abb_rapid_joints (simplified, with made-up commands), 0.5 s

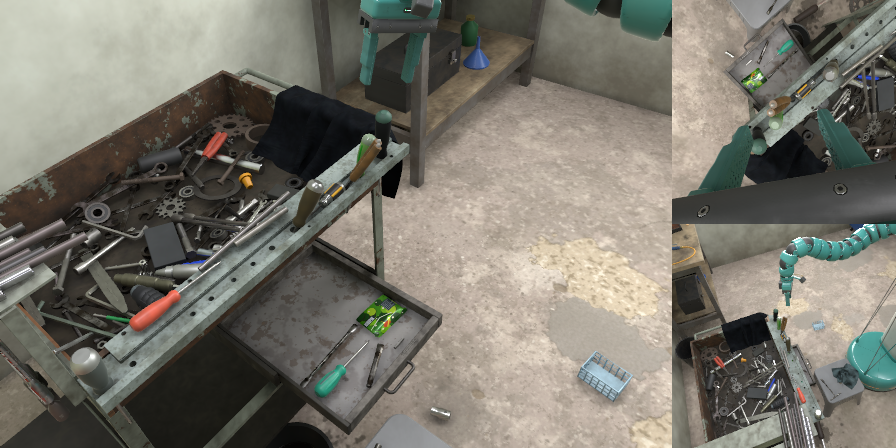R joints 48 20 -31 12 -16 -39 27, 734 -188 702, 8 23 -97, 42 87 25, 64. Torso joints 794. Camera 261 434 1136, 51 -51 -69, -76 -65 -8
MoveAbsJ [47.9,19.9,-31.0,12.3,-15.6,-38.6,26.6], v10, fine, tool0;
g_MoveTo 64.4;
Set_torso [794.2];

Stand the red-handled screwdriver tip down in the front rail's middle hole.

MoveAbsJ [41.9,21.9,-31.0,11.2,-3.0,-36.1,54.1], v300, fine, tool0;
Set_torso [795.0];
